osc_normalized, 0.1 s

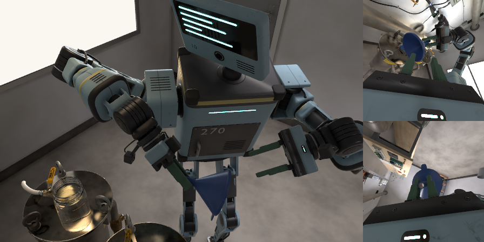R 476 -220 286, 51 57 -65, -85 23 -47, 17. L 485 -51 340, -2 -94 -33, -78 -19 59, 40. Camera 952 -318 854, -78 13 -61, 14 99 3

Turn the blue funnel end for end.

[0.013, 0.030, -0.002, 0.065, -0.001, -0.032, 0.78, 0.000, -0.014, -0.008, 0.011, 0.022, 0.012, 0.27]
